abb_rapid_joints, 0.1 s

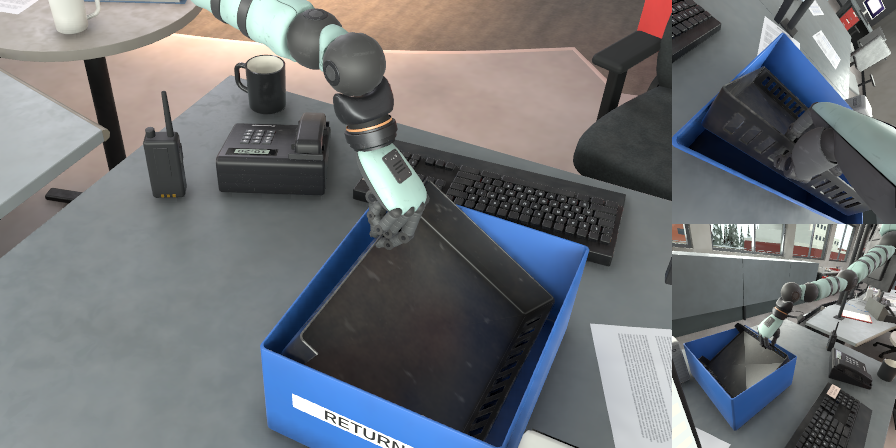R joints 10 55 34 14 -64 -22, 696 -159 168, -25 -14 -96, 97 -11 -23, 0, tips 15 40 123, 21 52 124, 5 52 126, -12 43 56, -28 40 51. Torso joints 329. Base. Camera 1014 -892 866, -36 67 -65, 88 47 0
MoveAbsJ [10.1,54.9,34.2,14.0,-64.2,-21.7], vmax, fine, tool0;
g_MoveTo 0.0;
Set_thumb [15.4,39.8,123.3];
Set_index [20.8,51.7,124.2];
Set_middle [5.0,52.5,125.6];
Set_ring [-11.8,43.2,55.9];
Set_little [-27.7,40.1,51.1];
Set_torso [329.1];
Set_base [0.0,0.0,0.0];

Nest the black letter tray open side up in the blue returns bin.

MoveAbsJ [9.8,54.6,35.6,15.6,-65.0,-22.9], vmax, fine, tool0;
g_MoveTo 0.2;
Set_thumb [21.6,66.0,111.2];
Set_index [19.9,41.3,119.4];
Set_middle [5.0,28.1,107.2];
Set_ring [-11.7,42.8,55.9];
Set_little [-27.5,40.2,51.1];
Set_torso [308.2];
Set_base [-0.1,0.0,0.0];
